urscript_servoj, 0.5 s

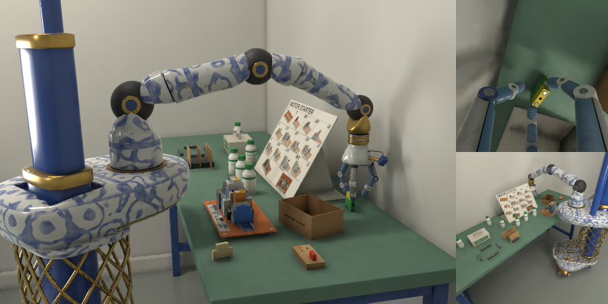R joints 40 70 7 50 -7 61 -171, 559 -381 51, 0 0 -100, -73 69 0, 49, tips 0 -23 147, 32 19 146, -33 18 147. Torso joints 547. Base. Camera -689 -1045 516, 71 67 -24, 68 -73 -2
servoj([0.7012, 1.2198, 0.1201, 0.8689, -0.1308, 1.0575, -2.9814])
rq_move(168)
set_thumb([0.000, -0.023, 0.147])
set_index([0.032, 0.019, 0.146])
set_middle([-0.033, 0.018, 0.147])
set_torso([0.547])
set_base([0.000, 0.000, 0.0000])

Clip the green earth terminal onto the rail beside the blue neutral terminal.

servoj([0.7014, 1.2208, 0.1218, 0.8689, -0.1325, 1.0551, -2.9888])
rq_move(187)
set_index([0.025, 0.015, 0.146])
set_middle([-0.025, 0.014, 0.147])
set_base([0.000, 0.000, 0.0001])
